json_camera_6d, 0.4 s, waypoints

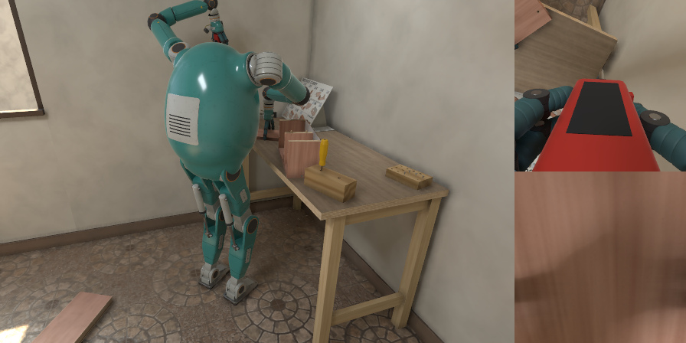R 64 -216 1836, 0 91 41, 26 -40 88, 126, tips 0 -81 142, 12 82 142, -12 81 142. L -205 -701 1794, 15 76 63, -67 -39 63, 35, tips 0 26 144, 12 -26 146, -12 -26 146. Base. Camera 1325, 1 -91 -41
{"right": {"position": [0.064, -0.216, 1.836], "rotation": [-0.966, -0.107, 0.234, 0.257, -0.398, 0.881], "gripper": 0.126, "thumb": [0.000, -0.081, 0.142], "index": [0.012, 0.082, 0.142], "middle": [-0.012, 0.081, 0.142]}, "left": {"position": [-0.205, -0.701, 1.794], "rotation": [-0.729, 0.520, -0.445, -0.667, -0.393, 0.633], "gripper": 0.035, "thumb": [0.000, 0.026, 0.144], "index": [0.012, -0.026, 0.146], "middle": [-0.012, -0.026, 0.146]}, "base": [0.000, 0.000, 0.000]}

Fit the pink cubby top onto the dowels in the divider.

{"right": {"position": [0.060, -0.213, 1.836], "rotation": [-0.973, -0.090, 0.213, 0.231, -0.397, 0.888], "gripper": 0.126, "thumb": [0.000, -0.067, 0.147], "index": [0.012, 0.069, 0.147], "middle": [-0.012, 0.068, 0.147]}, "left": {"position": [-0.205, -0.702, 1.794], "rotation": [-0.729, 0.521, -0.445, -0.667, -0.393, 0.633], "gripper": 0.020, "thumb": [0.000, -0.019, 0.117], "index": [0.012, 0.012, 0.129], "middle": [-0.012, 0.012, 0.129]}, "base": [0.000, 0.000, 0.000]}
